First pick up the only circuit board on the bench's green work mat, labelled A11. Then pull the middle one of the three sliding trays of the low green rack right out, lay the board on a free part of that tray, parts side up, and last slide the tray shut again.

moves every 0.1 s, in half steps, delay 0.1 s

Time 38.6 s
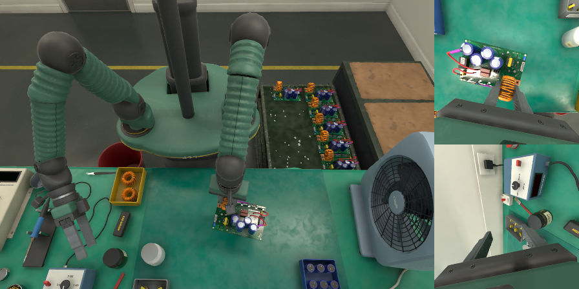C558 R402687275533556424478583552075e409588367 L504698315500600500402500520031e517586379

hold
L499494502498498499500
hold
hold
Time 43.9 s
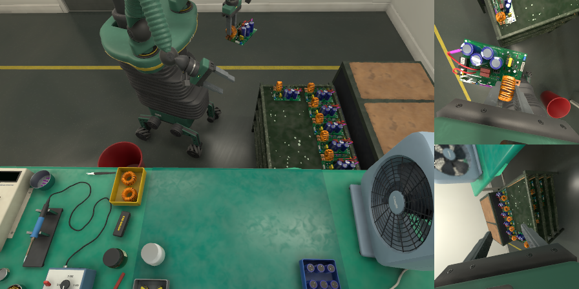C558 R508688438583556498444583502075e428589483 L515698547500600500445500416031e463587586

R498528501e500532500 L498526501e498532499
R498536501e501538498 L498534501e500538500
R498542501e503544497 L498540501e502542499
R498548501e508546494 L499546502e505544497
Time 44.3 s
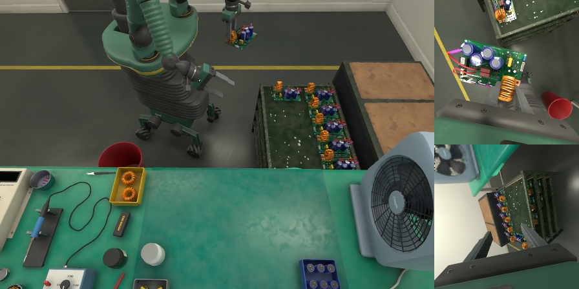C558 R508694438583556498444583502075e428596483 L515704547500600499445499416031e462594586

R499546502e505544495 L499542502e503542497
R499540502e503542497 L499538502e501542498
R498536501e500540500 L499534502e498540499
R498536501e500542500 L497534503e498540499
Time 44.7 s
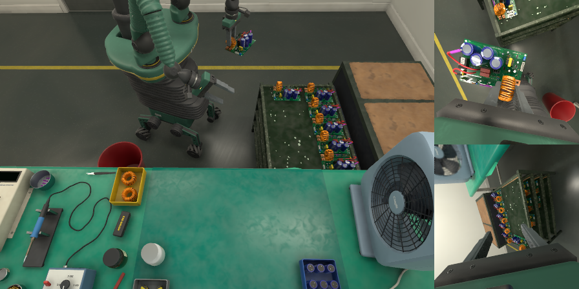C558 R508706438583556498444583502075e429606482 L515716547500600499445499416031e463603586

R498538501e500542500 L498536501e500542500
R498536501e499542502 L499534502e498542499
R498536501e499542502 L499534502e498542499
R499538502e502542499 L499536502e500542500
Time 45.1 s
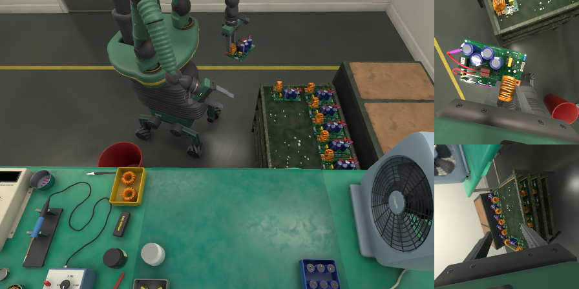C558 R508715438583556498444583502075e429614482 L515724547500600500445500416031e463612586

R499538502e502542499 L499536502e500542500
R499536502e500542500 L499534502e498542499
R498538501e500542500 L498536501e498542499
R498538501e501542498 L498536501e500542500
